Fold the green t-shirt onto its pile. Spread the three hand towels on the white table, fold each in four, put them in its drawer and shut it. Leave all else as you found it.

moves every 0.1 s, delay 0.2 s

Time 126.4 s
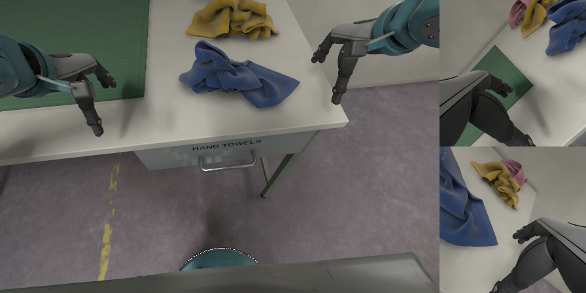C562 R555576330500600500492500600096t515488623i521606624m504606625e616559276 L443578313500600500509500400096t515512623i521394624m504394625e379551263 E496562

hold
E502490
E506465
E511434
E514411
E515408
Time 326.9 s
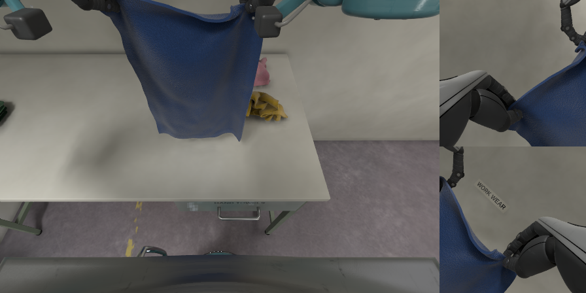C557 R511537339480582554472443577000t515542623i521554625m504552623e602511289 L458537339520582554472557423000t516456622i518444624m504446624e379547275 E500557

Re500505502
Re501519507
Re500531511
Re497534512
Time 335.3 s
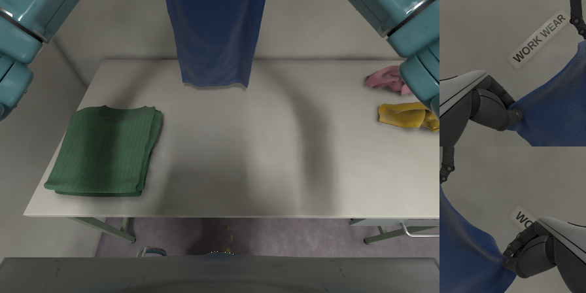C557 R523544409483579558478439576000t515542623i521553625m504552623e576542305 L467544409517580558477560424000t515456622i517444624m503446624e419545303 E500557

R502501512501501500500e488490502 L502501513
R502500507e493494501 L501500507t503474487i501520491
hold
Lm501508496
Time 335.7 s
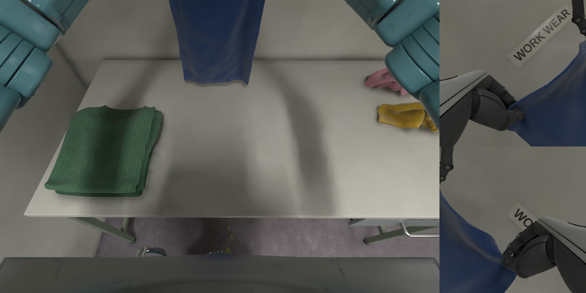C557 R524545417484579559480439576000t515542623i521553625m504552623e570538306 L468545417516579559479561424000t516456623i519444625m504446624e428541305 E500557

R500499500 L500499500501500499500t500474486
hold
hold
hold
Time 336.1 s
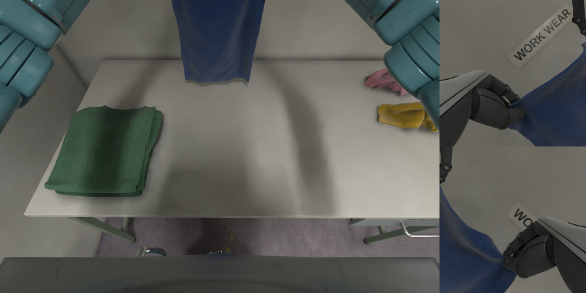C557 R524545417484579560480438576000t515542623i521553625m504552623e569538306 L468545417516579560479562424000t520456623i525445625m504451622e428541306 E500557

R500505496500499500500 L500505496499501501500
R500510491499498500500 L500510492499503501500
R501514488499497499500 L499514488499503500500
R500515487499496499500 L499515486499503500500
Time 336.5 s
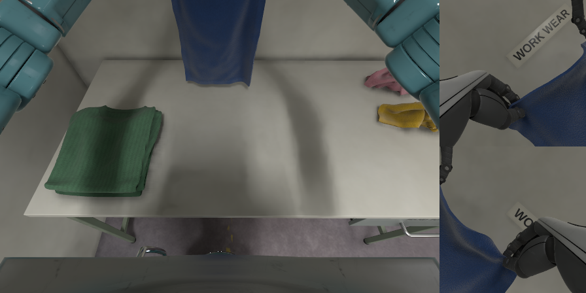C557 R524546416484579559479439576000t515542623i521553625m504552623e570538306 L468546416516579559478561424000t520456623i525445625m504451622e428542305 E500557

R500518485498496500500 L499518484498503500500
R500519483498497500500 L500519483498504500500
R500519482498497499500 L500519482498504501500e480511492
R500519481497496499500 L500518482497504501500e482509492
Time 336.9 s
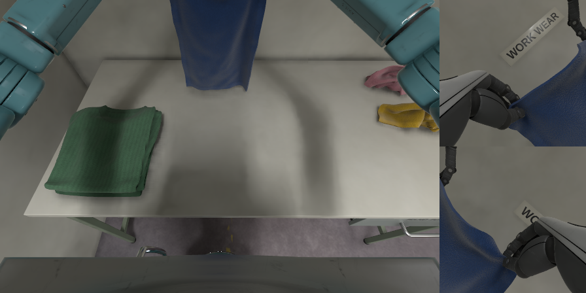C557 R524553410481580557475440576000t515542623i521554625m504552623e577543305 L468553410519580557474560424000t520456623i525445625m504451622e421548303 E500557

R500519479495496498500 L499519480495503502500
R500520477493497498500 L500520477493503503500
R499520475493497498500 L500520474493504503500
R499521473493496497500 L500521473493504502500
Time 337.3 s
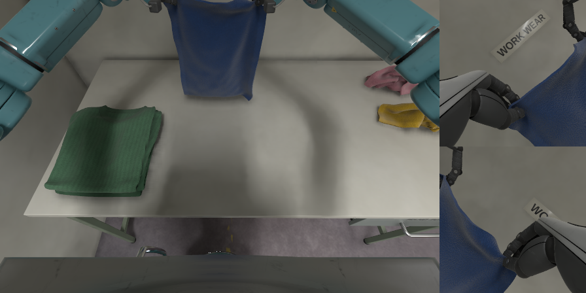C557 R524562401481583552470445578000t515542623i521554625m504552623e585548302 L467562401519584551469555422000t520456623i525445625m504451622e413553300 E500557

R500522473493496497500 L500522473492503503500
R500523473492496497500 L500523473492503503500
R500523472493497497500 L500522472494503503500t499474486
R499522472494498498500 L500523472494503502500
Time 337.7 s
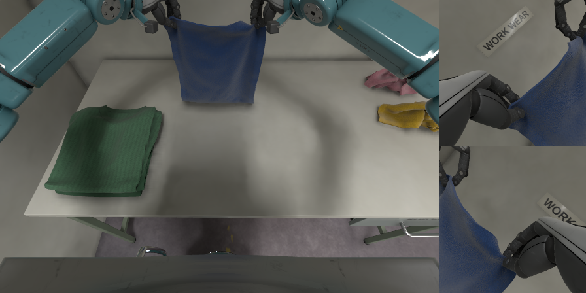C557 R524571389482589542464454581000t515542623i521553625m504552623e591551298 L468571390518589542463545419000t520456623i525445625m504451622e407557296 E500557

R499524471495498498500 L500523471494502502500
R500524471495498497500 L500524471495502502500
R499525470495498497500 L500525470495502503500
R499525470495498498500 L500525470495502503500e487506488
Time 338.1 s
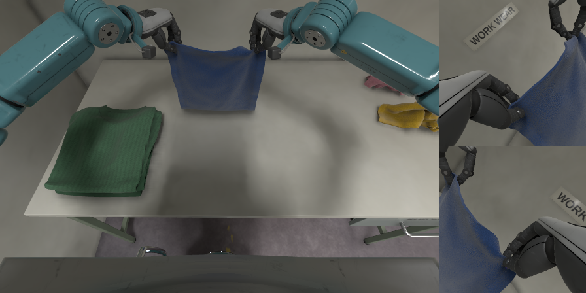C557 R524581377484592534460462583000t515542623i521553625m504552623e597555294 L468581377516593534459538417000t520456623i525445625m504451622e401561291 E500557

R499526470494498498500 L500526470495502503500
R500526471494498497500 L500526471495502502500
R500525471495498497500 L500526471494502502500
R499526471495498498500 L500526471494502503500
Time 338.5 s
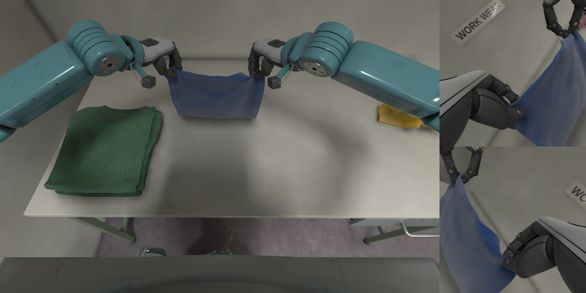C557 R524592364486595527456470585000t515542623i521553625m504552623e602559290 L467592364513595527455530416000t520455623i525445625m504451622e395565285 E500557

R499527472495498498500 L500526472495502503500
R499527473495498497500 L500526473495502503500
R499526474495498497500 L500527474495502502500
R500526476494498497500 L500527475495502502500
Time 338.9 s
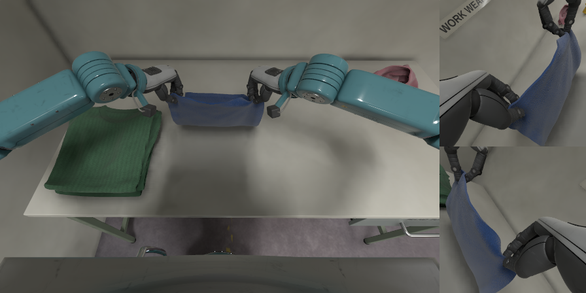C557 R524602353489597521454476585000t515542623i521554625m504552623e605563286 L467601353511597521453523415000t520455623i525445625m504451622e392569280 E500557

R500528477494497497500 L501528477495503503500
R499530478495497497500 L500529479495503503500
R499530479495497497500 L500530479494503503500
R499530480495497497500 L500530479494503503500
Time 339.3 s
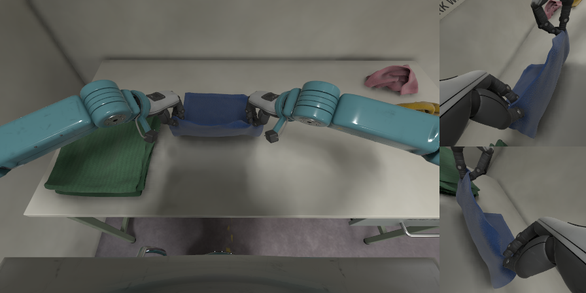C557 R524615341493599512449486585000t515542623i521554625m504552623e606567283 L467615341507599513449515416000t520455623i525445625m504451622e390572275 E500557

R499530481495497497500 L500530481495503504500e500505495
R499528481495497497500 L501528482495503503500
R500525481495497497500 L501524482495503503500
R500521482496497497500 L500521481495502503500
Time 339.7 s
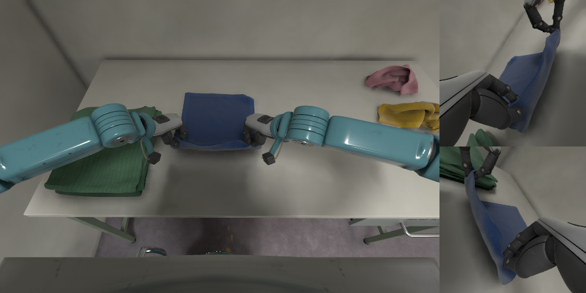C557 R524628332497600505445494584000t515542623i521554625m504552623e605571281 L467628333503600505445506417000t520455623i525445625m504451622e390576272 E500557

R499518481497498498500 L500517481497502502500
R499515480498498499500 L500516480498502502500
R500514479498498499500 L500514479498502502500
R500513479498498499500 L500513479498502501500
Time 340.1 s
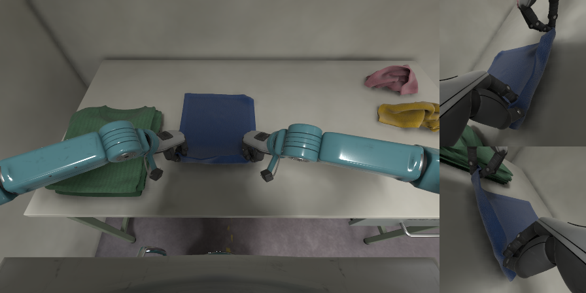C557 R523636324500600500442500582000t515542623i521554625m504552623e605574278 L467636324499600499442499419000t520455623i525445625m504451622e390578270 E500557

R500512479498498498500 L500512479498502501500
R500511480498498498500 L500512479499502501500
R499511480498498499500 L500511480499502501500
R499510482498498499500 L500510481498502501500
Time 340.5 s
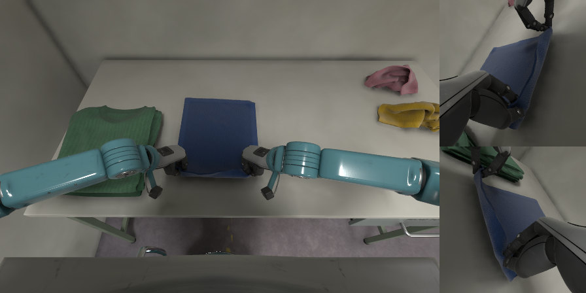C557 R524642315502600497440504580000t515543623i521554625m504552623e606577275 L467642315498600497439496421000t520455622i525445625m504451622e389580266 E500557

R500508483498498499500 L500508484498502501500
R500507485499498499500 L500507486498502501500
R500506488499498499500 L500506488498502502500
R499505491498498499500 L500505490498502502500
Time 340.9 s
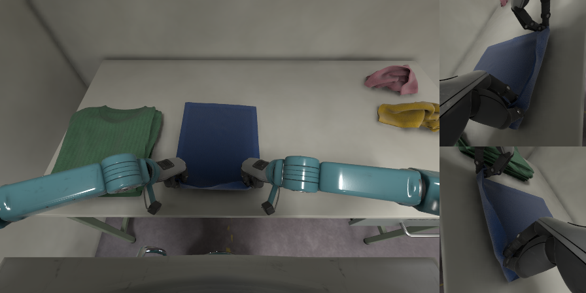C557 R524646307504600495438506578000t515543623i521554625m504552623e606579273 L467646308496600495437494422000t520455622i525445625m504451622e388582262 E500557

R499503495
hold
L500500500
hold
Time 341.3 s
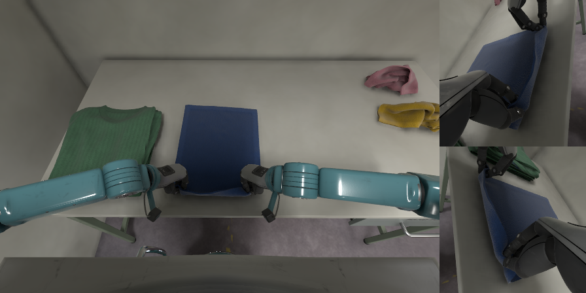C557 R523647304505600493436508577000t515543623i521554625m504552623e606580272 L467647304494600493436491424000t520455622i525445625m504451622e388582261 E500557

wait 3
R500500500500500499500t504527487i498481491 Lt499475487
Rt503519491i498486493m500496498 Lt498482492i495515494m500501500
Rt501503498i499497498m500503500 Lt496499499i496505498m500494503
R500499501499500499500t501495501i500503500m500505502 L500499501499500501500t495508502i497499500m500491504
Rt501487502i501508500m500511502 Lt496515502i498493500m500485504
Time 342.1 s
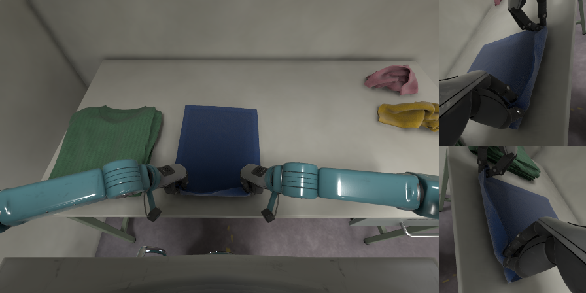C557 R523647304506600493437509577000t515543623i521554625m504552623e606580272 L467647304494600493436491424000t520455623i525445625m504451622e388582261 E500557

Rt500490502i500504500m500508502 Lt496509502i498498500m500491503
R500500500499500500500t500489501i500508500m500509501 L500500500499500501500t498510500i499493500m500492500
Rt500497500i500502500m500502500 Lt500502500i500499500m500499500
R500499501499500499500t500494500i500507500m500506500 L501500501t501506500i500494500m500495500
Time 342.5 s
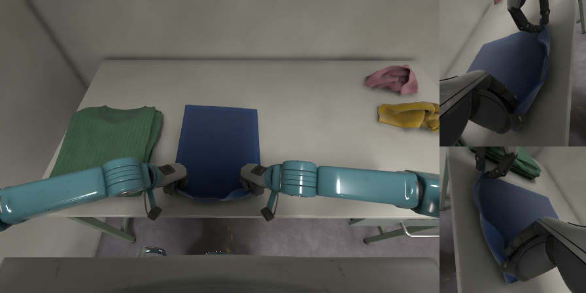C557 R523647304507599492437510577013t515533624i521561625m504561625e605580273 L467647305493599492436490424013t515467625i521440625m504439626e389582262 E500557

R500499502t500499500i500502500m500501500 L501499501499500500500t501501500i500498500m500499500
R500500502499499499500t500494500i500507500m500506500 L500499502499501501500t500506500i500493500m500494500
R500500502498499499500t500498500i500502500m500502500 L500499502498501502500t500501500i500499500m500499500
R499499502498499498500t500493500i500507500m500507500 L501500502t500506500i500494500m500494500
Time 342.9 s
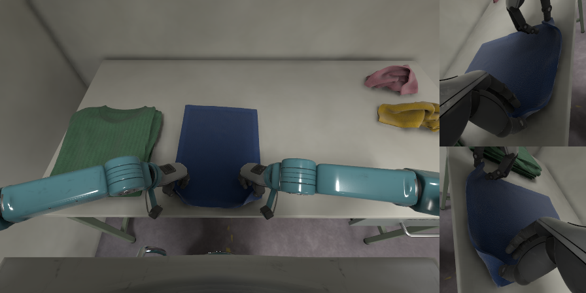C557 R523647305507599491437512577023t515528624i521566625m504566625e605580274 L467647305492599491436488424021t515471625i521436626m504435626e389582263 E500557

R499499503498499498500t500498500i500502500m500502500 L501500503498501501500t500501500i500499500m500499500
R499499503498499498500t500493500i500506500m500506500 L501500503498501502500t500506500i500494500m500494500
R499500503t500498500i500501500m500501500 L501499504498501502500t500501500i500499500m500499500
R499500503498499499500t500493500i500506500m500507500 L502499504498501501500t500506500i500494500m500494500e503497509
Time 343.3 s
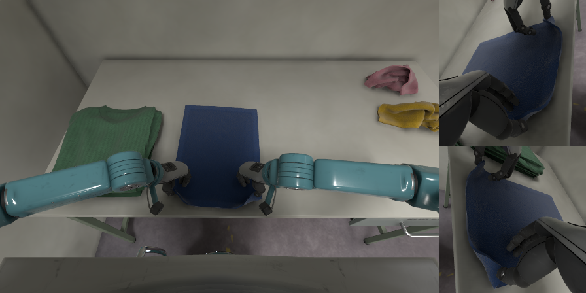C557 R523647306510599488436515575035t515522624i521572625m504572625e604579276 L467647306490599488435485425031t515476625i521430626m504430626e390582265 E500557

R499500503498499499500t500498500i500502500m500502500 L501499503498501501500t500501500i500499500m500499500
R499499503498499498500t500493500i500507500m500507500 L501500502499501502500t500506500i500494500m500494500
R499500502498499498500t500494500 L501500501499501502500t500509500i500492500m500492500
R499502500 L500502501498501502500
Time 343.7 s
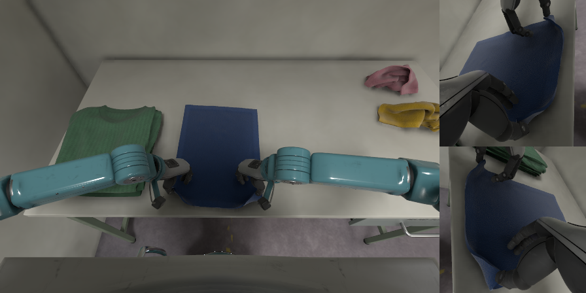C557 R523646307512598486435518574045t515517624i521577625m504577626e602578277 L468646307488598486435481427039t515480625i521426626m504426626e392581268 E500557

R500504500499500499500i500502500 L500504500
R500505499498500498500 L500505499498500501500
R501505498498500498500 L500505498498500502500
R501503496498499498500 L499503496498500502500
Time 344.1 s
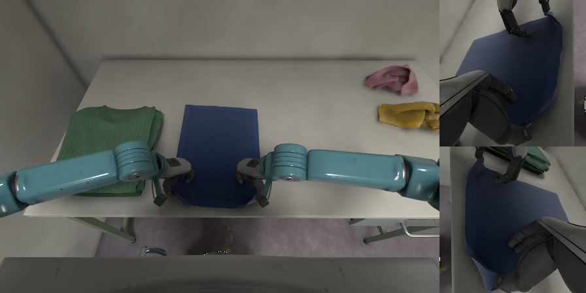C557 R523647307514598484435521573055t515512624i521581625m504582626e601578279 L468647307485598484434478428054t515487625i521419626m504419626e393581269 E500557

R501501492 L498501492
R501499487499499499500 L497500486498501501500
R503500482498499498500 L497500482498502502500
R504500478498499498500 L497499479
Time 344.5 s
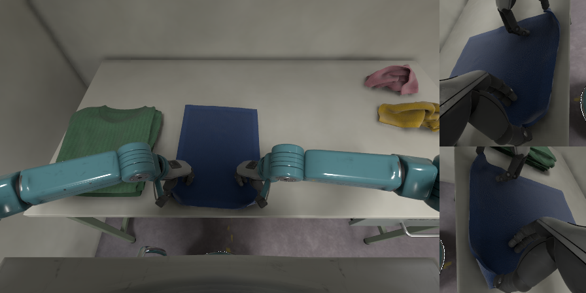C557 R523648305517597481435525572056t515511624i521582625m504582626e600578279 L467648305483597481435475429056t515488625i521418626m504418626e393582269 E500557

R504500476498499498500 L496499476499501502500
R504499475498499498500 L495500475498501502500
R505499475498499498500 L495500476498501502500
R505500478498499499500 L494499478498501502500
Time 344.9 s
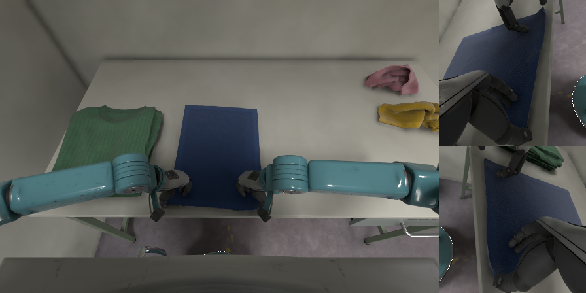C557 R525648296520596479435528570056t515511624i521582625m504582626e602579277 L466648296480596480434472431056t515489625i521418626m504418626e391582266 E500557

R506500481498498499500 L494499481498501502500
R506499486498498498500 L494499485498501502500
R507498491498499498500 L493499491498501501500
R508494496499501499500 L492494497499499500500
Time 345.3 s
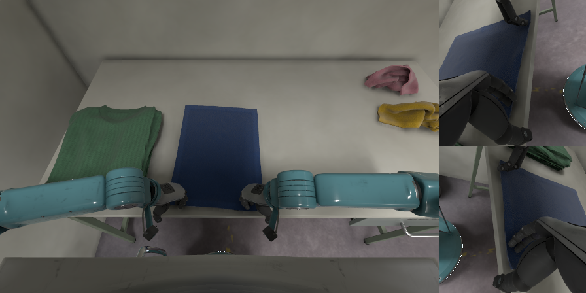C557 R527648287522595477434532568056t515511624i521582625m504582626e604580274 L463648287477595478434468432056t515489625i521418626m504418626e389582263 E500557

R510489500500503500500 L490489501500497500500
R512482503501504501500 L488482503501496500500
R514477505501505501500 L486477505501496499500
R515474505501504501500 L485473505500496499500
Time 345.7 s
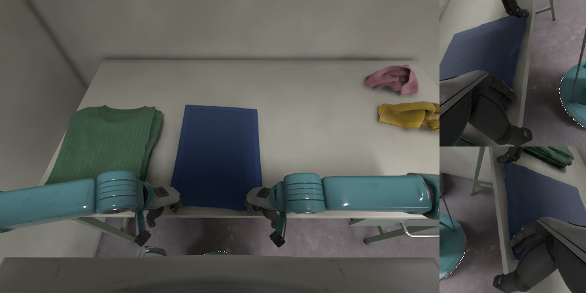C557 R530645284523594476435533568056t515511624i521582625m504582626e607578273 L460645285477594476435467432056t515489625i521418626m504418626e385579261 E500557

R514474505500504500500 L486473505500496499500
R512477505500504500500 L489477505501496500500e489482499
R509483503501504501500 L491483503501496500500
R505490502 L495491502
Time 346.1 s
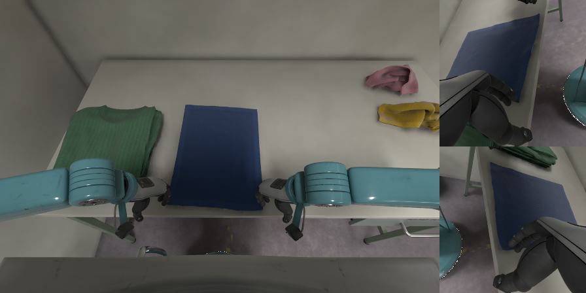C557 R536635287520595476439531573056t515511624i521582625m504582626e614571271 L454634287480595476439468428056t515489625i521418626m504418626e379572259 E500557

R502497500500501500500
hold
hold
hold
